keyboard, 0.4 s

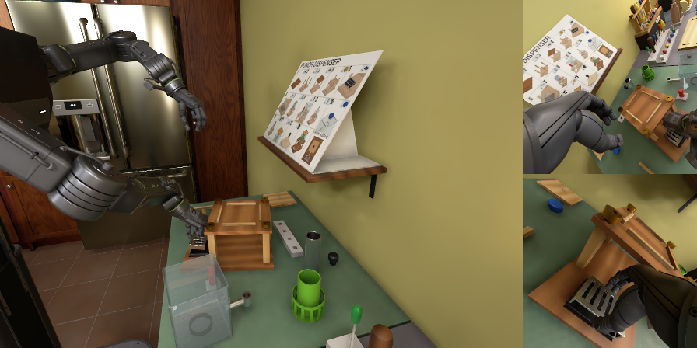R -213 489 714, -6 100 7, 100 6 2, 48, tips 13 8 105, 20 69 106, 5 68 105, -8 34 51, -18 34 46. L -220 146 810, 0 100 0, -97 0 23, 23, tips 13 -22 105, 20 -57 105, 5 -57 105, -9 -34 56, -18 -32 50. Base. Camera 549, -1 36 93, 100 2 0

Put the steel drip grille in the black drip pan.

R> d2 s1 x15 L> x1
